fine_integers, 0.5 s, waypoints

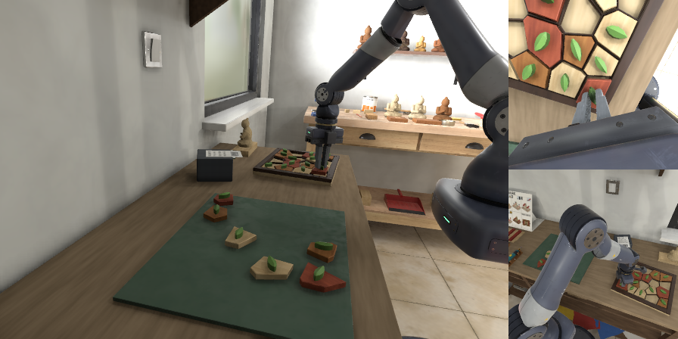R 463 -234 55, 0 0 -100, -83 -56 0, 12. Base. Camera 424 788 344, 24 -92 -30, -96 -26 5
46252,-23416,5538,-27746,14691,41,1217,0,0,0

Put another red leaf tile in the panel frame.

46223,-23411,3982,-27717,14748,23,11,2,4,1
